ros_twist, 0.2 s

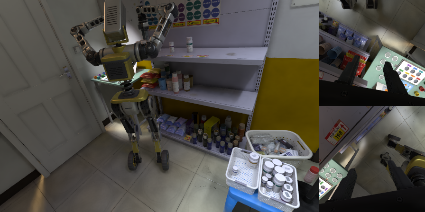R 340 -137 1263, 0 1 -100, -85 -52 0, 64. L 340 133 1260, 0 0 -100, 24 97 0, 49. Base. Camera -1039 -428 1448, 83 17 -53, 10 -98 -15

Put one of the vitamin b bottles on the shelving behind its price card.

right_twist: {linear: {x: 0.000, y: 0.000, z: 0.000}, angular: {x: 0.00, y: 0.00, z: 0.00}}
right_gripper: {position: 0.064}
left_twist: {linear: {x: 0.000, y: 0.000, z: 0.000}, angular: {x: 0.00, y: 0.00, z: 0.00}}
left_gripper: {position: 0.049}
cmd_vel: {linear: {x: -0.091, y: 0.005}, angular: {z: -0.64}}
